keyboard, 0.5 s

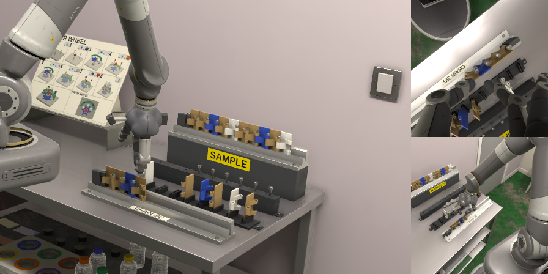R -137 638 1807, -6 98 19, -28 -20 94, 18, tips 0 -21 175, 30 122 159, 0 20 179, -30 124 157. Base. Camera 775, 2 29 96, 100 -8 0

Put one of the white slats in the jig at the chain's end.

> d6 w38 k1 e40
